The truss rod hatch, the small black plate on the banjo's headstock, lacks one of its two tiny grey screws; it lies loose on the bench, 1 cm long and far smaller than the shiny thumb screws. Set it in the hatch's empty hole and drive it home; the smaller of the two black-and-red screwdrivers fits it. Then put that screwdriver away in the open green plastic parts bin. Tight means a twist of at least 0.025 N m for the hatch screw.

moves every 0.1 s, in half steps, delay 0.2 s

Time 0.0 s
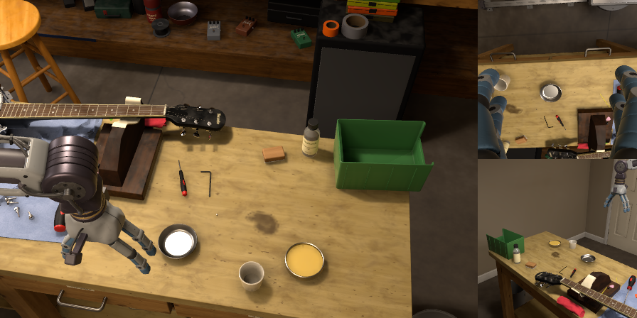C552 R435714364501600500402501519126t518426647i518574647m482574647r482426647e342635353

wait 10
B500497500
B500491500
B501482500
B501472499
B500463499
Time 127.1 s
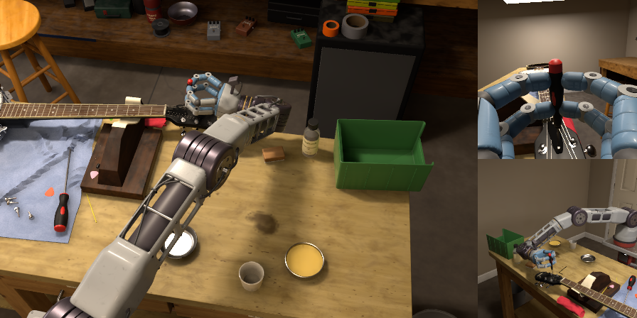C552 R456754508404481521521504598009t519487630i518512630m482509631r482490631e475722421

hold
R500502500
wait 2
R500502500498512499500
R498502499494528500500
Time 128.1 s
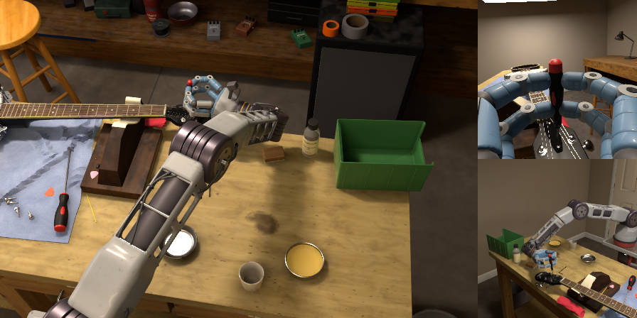C552 R456755508410482539538508592009t519487630i518512630m482509631r482489631e475709418

R497502497487560499500
R494502498487560499500
R494502498487560501500
R494502500487560501500
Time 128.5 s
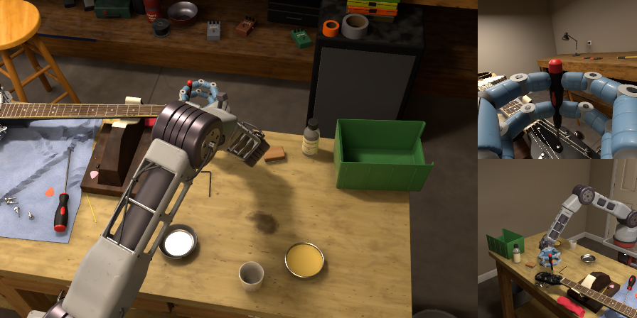C552 R456754509435487575573514567009t519487630i518512630m482509631r482490631e469688412

R494502500489560500500
R496502500489562500500
R495502502487562501500
R495502502487562501500
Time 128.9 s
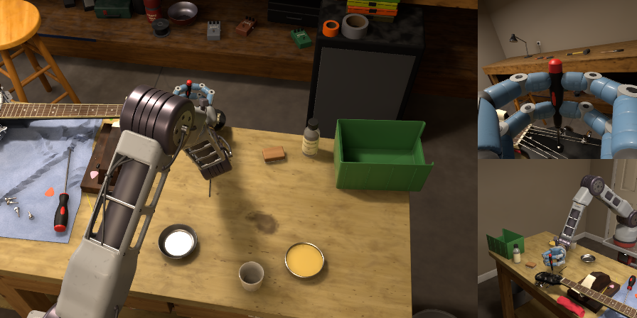C552 R456754509473494596594518528009t519487630i518512630m482509631r482490631e457674409

R495502502489562502500
R495502502489562502500
R495502502489564500500
R494502504489564500500
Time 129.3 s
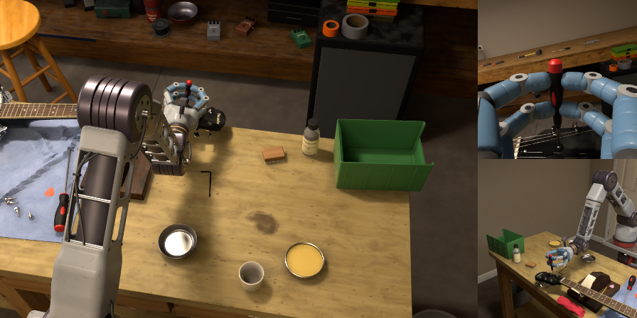C552 R457755509517502598597519483009t519487630i518512630m482509631r482490631e439667409

R494502504489564502500
R494502504489564502500
R493502506489562500500
R495502507489562500500
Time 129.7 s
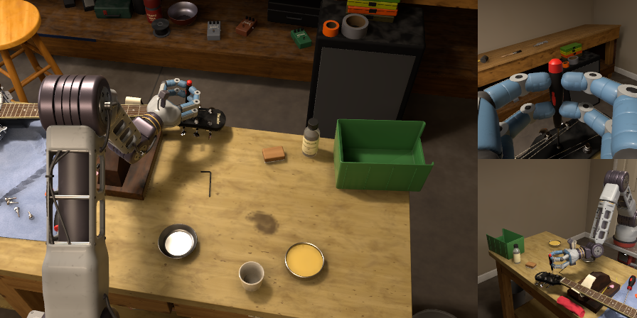C552 R458755509558510581579516441009t519487630i518512630m482509631r482489631e422667410

R495502507489562500500
R495502507489564500500
R495502507489564500500
R495502507489562500500
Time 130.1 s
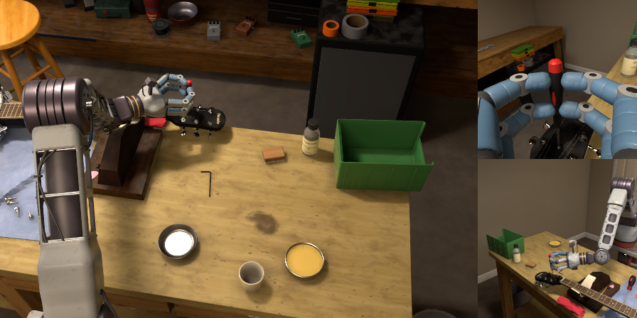C552 R458755508584516551550511414009t519487630i518512630m482509631r482490631e412675416

R496502505491550501500
R497502503496538500500
R499498504498522499500
R501492503
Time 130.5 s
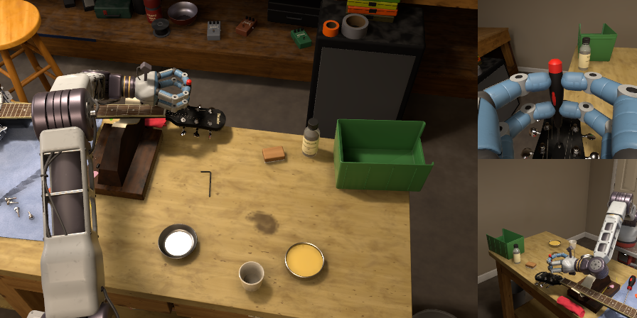C552 R458755508598519505505502400009t519487630i518512630m482509631r482490631e409692426

R500488500504488500500
R502488501509470499500
R501492498511450498500
R503498497513436499500
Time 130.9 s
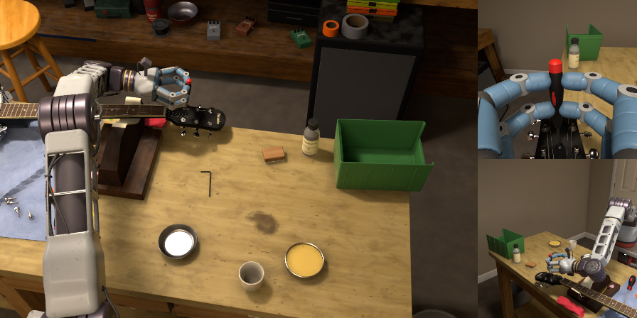C552 R458754508598519499499501400009t519487630i518512630m482509631r482490631e409695427

R502496494515428501500t499515491i501473477m501477483r501526478
R502502494513426501500
R502502494513428501500
R504502495513432501500
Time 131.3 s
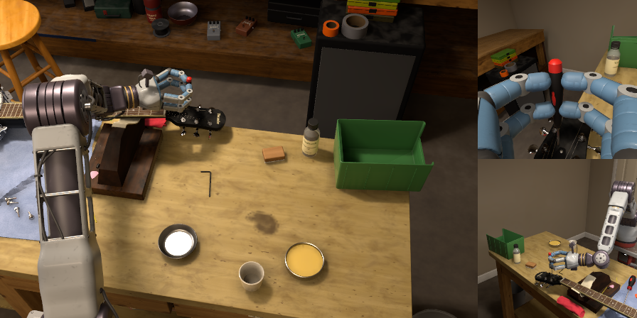C552 R458753509589515543542510410009t519487630i518512630m482509631r482490631e412675416

R505500498513434501500
R504500500513434501500
R504500500513432499500
R506500500513432499500
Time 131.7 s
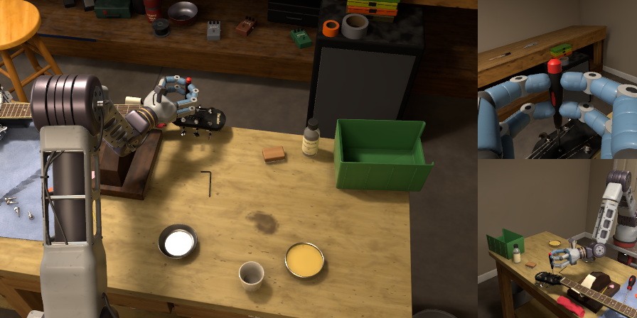C552 R458753509557510582580517442009t518486630i518511630m482509631r482490631e423665409

R506500500513432501500
R506498500515432499500
R507498503515428499500
R507498503515426499500
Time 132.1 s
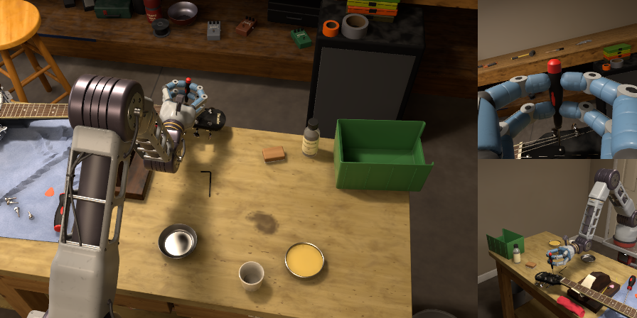C552 R457753509512502599597520488009t517486630i518511630m482509631r482490631e441666407

R510498502517422500500
R509500504518420498500
R509500504518418498500
R507498503517420500500
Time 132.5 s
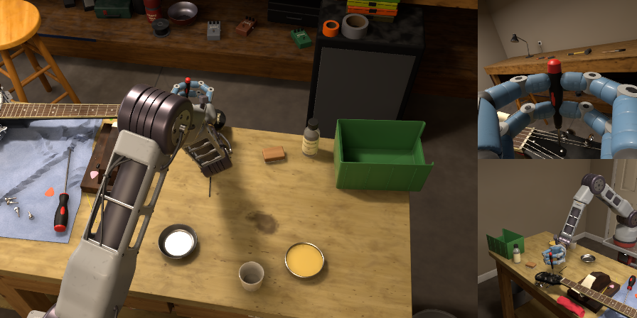C552 R456752509460492591589518541009t517486630i518511630m482509631r482490631e460676408

R509500504515428499500
R507500505515436499500
R503500503513444501500
R501500503510452502500
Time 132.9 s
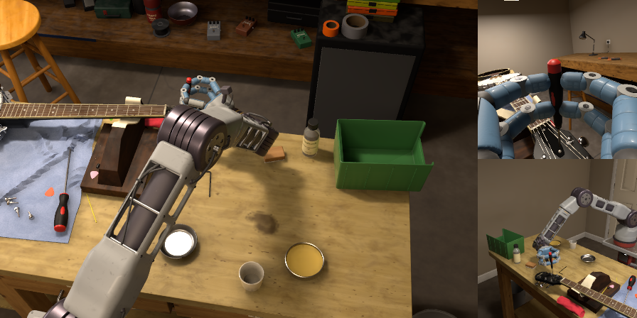C552 R456752508418484554553511584009t517486630i518511630m482509631r482490631e473697415

R502500501506470500500
R500502500504488501500
hold
hold
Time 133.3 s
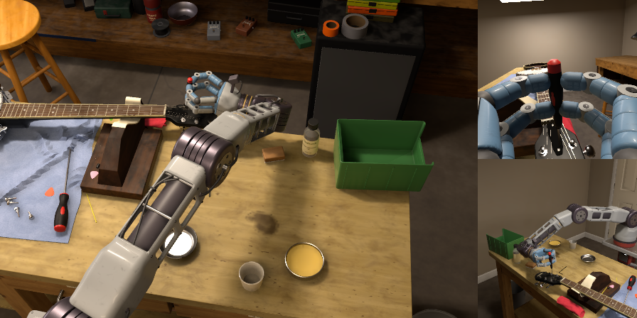C552 R456752508404483523522505597009t517486630i518511630m482509631r482490631e475719421

hold
R498502499t501516489
R496506499
R496508499
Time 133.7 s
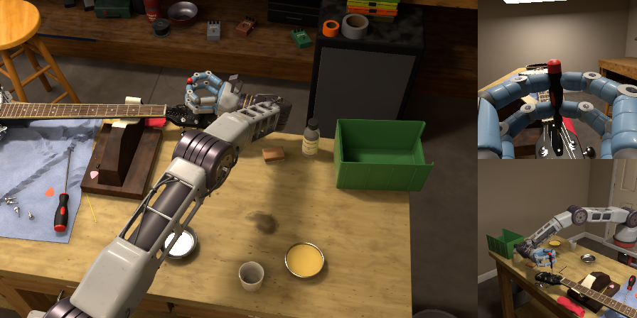C552 R456752508404481521521504598009t517486630i518511630m482509631r482489631e475721421

R498506499
R498506499
R497508501
hold
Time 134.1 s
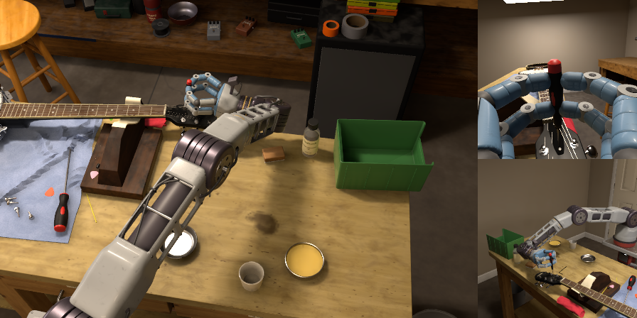C552 R455753507404481521521504598009t518487630i518511630m482509631r482489631e475721421

R500504500
hold
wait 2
R500502500498510499500
R498502499494524500500
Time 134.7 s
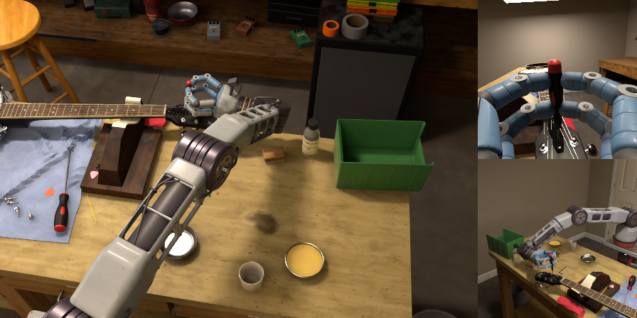C552 R455754507404481521521504598009t518487630i518511630m482509631r482489631e475721421

R498502499491540501500
R498502499491550501500
R497502497489554500500m500478484r500526479
R497502497487554499500
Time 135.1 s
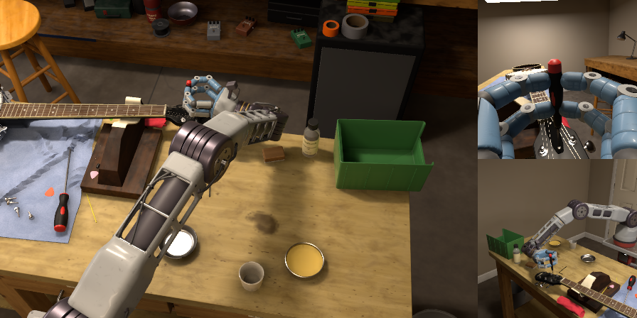C552 R455754508409482538537507593009t518487630i518511630m482509631r482489631e475709418

R494502498487556499500
R494502498489556500500
R494502498489554500500
R496502500489554500500
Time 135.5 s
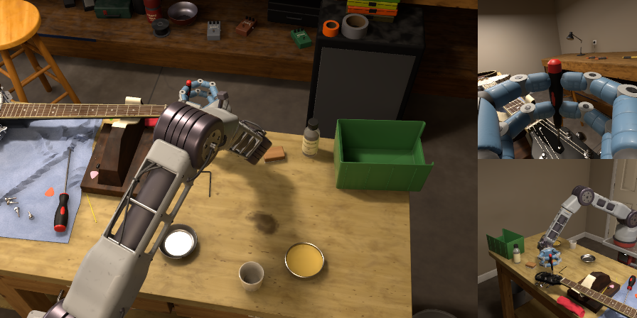C552 R456754509428485568567513574009t518487630i518511630m482509631r482489631e470689412

R495502502489556502500
R495502502489556502500
R495502502489556502500
R496502500489556500500
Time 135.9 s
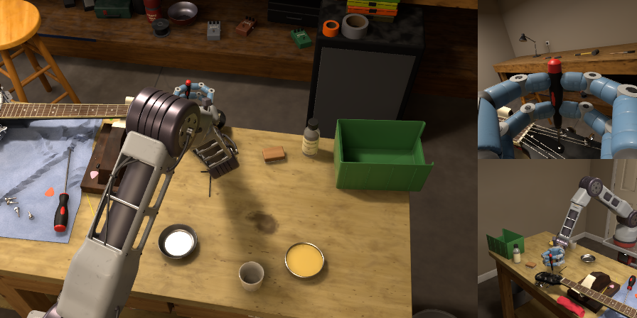C552 R456754509466492594592518535009t518487630i518511630m482509631r482490631e459676409

R496502500491546501500
R497502501493534502500
R499498502
R499492502
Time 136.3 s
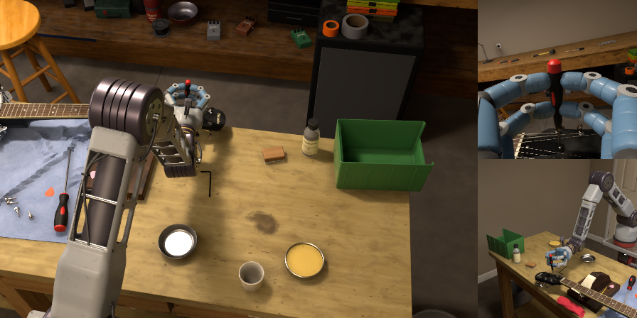C552 R456754509499499600598519501009t518487630i518511630m482509631r482490631e445669409

R503490503504486501500
R503488503508468501500
R506494502511448500500
R504496501513434501500
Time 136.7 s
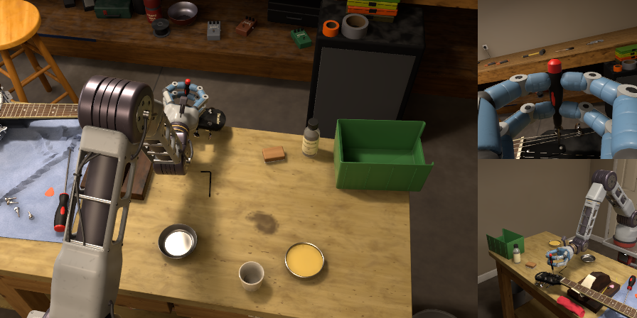C552 R456753509506500600598519494009t518487630i518511630m482509631r482489631e443667408

R506498500515424501500
R506496500517420500500
R506498500517420500500
R506500500515420499500
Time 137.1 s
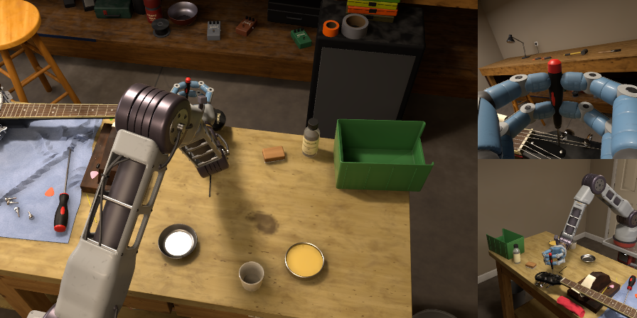C552 R456752510463492593591518538009t518487630i518511630m482509631r482489631e459675408

R506500500513424499500
R506500500513432499500
R504500501513440501500
R504502501511450500500
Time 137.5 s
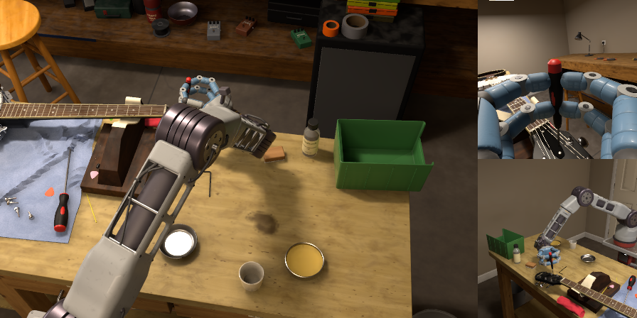C552 R456752509419484557556511582009t518487630i518511630m482509631r482489631e472695414

R500502500506466500500
R500500500504484501500
hold
hold
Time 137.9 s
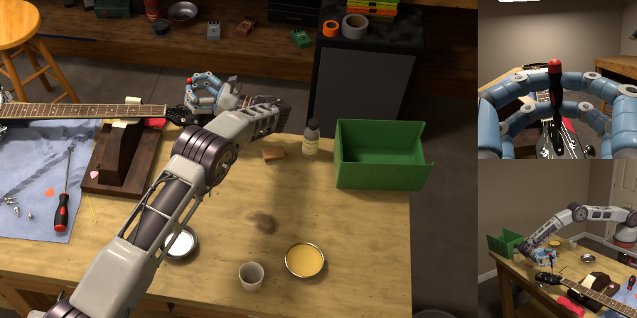C552 R456752507404482523523505597009t518487630i518511630m482509631r482489631e475718420

hold
R499502502
R499506502
R499508502
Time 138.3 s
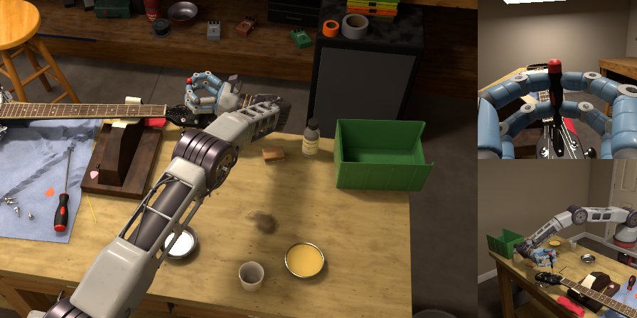C552 R456752507404481521521504598009t518487630i518511630m482509631r482489631e475720421

R500506500
R498506499
R498508499
R497508501
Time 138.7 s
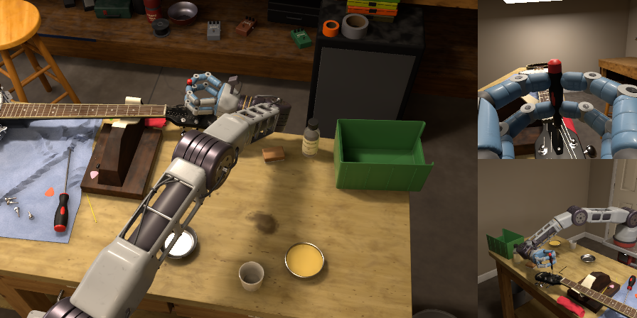C552 R456754508404481521521504598009t518487630i518511630m482509631r482489631e475721421

R499506502
hold
hold
R500504500498508499500t500516488i500474478m500479485r500526478
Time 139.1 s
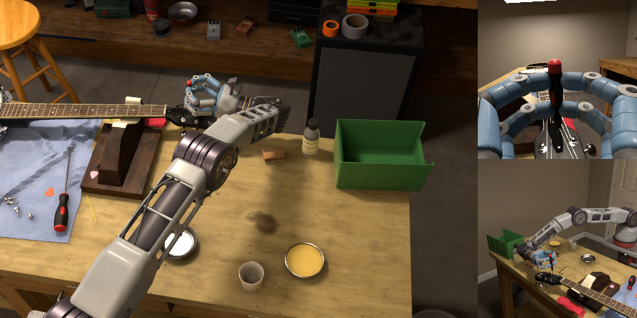C552 R455755508404481521521504598009t518487630i518511630m482509631r482489631e475722421

R498504499498516499500
R499506497496524500500
R498506499494532500500
R496508499492536499500
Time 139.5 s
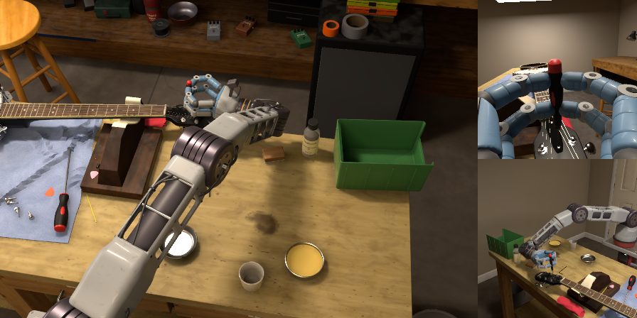C552 R455755508406482529528505596009t518487630i518511630m482509631r482489631e475718420

R497508497492536499500
R497508497494536500500
R496510499493536502500
R496510499491536501500
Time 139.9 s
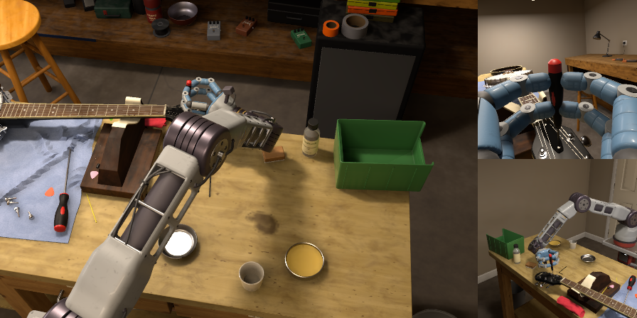C552 R455755508416484553552510585009t518487630i518511630m482509631r482489631e474702416

R496510499492536499500
R494510498492536499500
R494510498491536501500
R496510499491536501500
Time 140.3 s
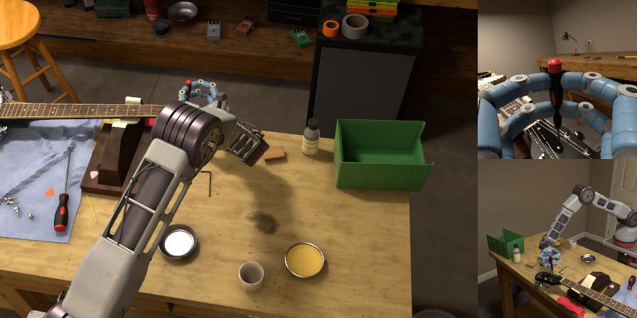C552 R456755509433486573572514568009t518487630i518512630m482509631r482489631e470690413

R496510499491536501500
R494510500493536502500
R494510498493538502500
R496510499491538501500
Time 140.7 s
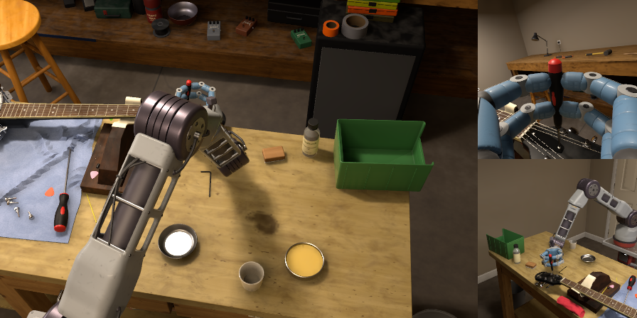C552 R456755509454490589587517547009t518487630i518512630m482509631r482490631e464681410

R496510499491536501500
R496510500491536501500
R496510500491538501500
R496510499492538499500
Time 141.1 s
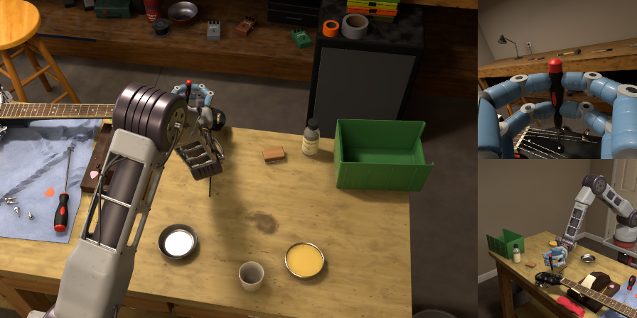C552 R456755509479495598596519522009t518487629i518512630m482509631r482490630e456674409

R496512499492538499500
R496510500493538502500
R496510500493536502500i500473476m500478485r500525480
R496510499493530502500
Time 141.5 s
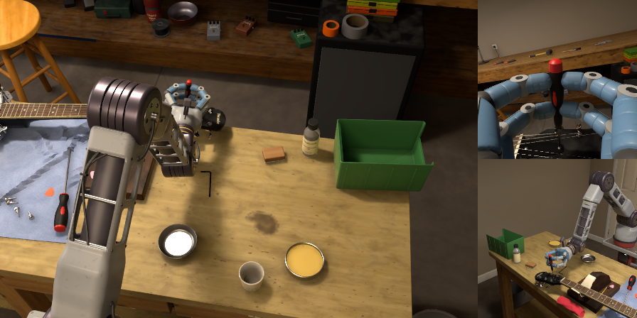C552 R457755510506500600598519495009t518487629i518512630m482509631r482490630e445669409

R496510499494522500500
R496510499496514500500
R498508499
hold
